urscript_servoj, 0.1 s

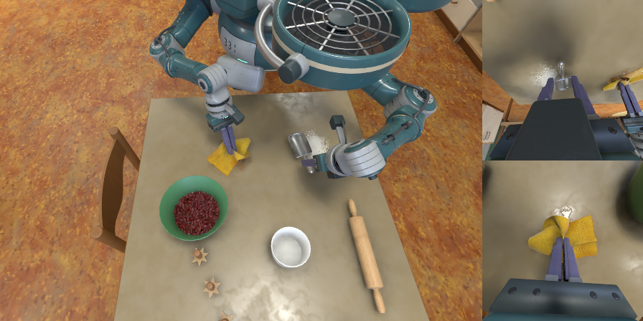R joints 70 -2 -76 93 -114 87 14, 291 119 600, 8 30 -95, 97 -26 0, 3. L joints -15 80 24 104 112 -111 74, 191 332 647, -28 -41 -87, 83 -56 0, 36. Torso joints 223. Camera 580 422 1249, -37 -34 -86, -67 74 0
servoj([1.2265, -0.0276, -1.3279, 1.6268, -1.9937, 1.5183, 0.2492]) # right
rq_move(247) # right
servoj([-0.2677, 1.3949, 0.4234, 1.8142, 1.9495, -1.9368, 1.2908]) # left
rq_move(141) # left
set_torso([0.223])

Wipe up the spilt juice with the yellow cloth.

servoj([1.2181, 0.0271, -1.3266, 1.6824, -1.9860, 1.5287, 0.2511]) # right
rq_move(255) # right
servoj([-0.2688, 1.3914, 0.4257, 1.8199, 1.9495, -1.9372, 1.2959]) # left
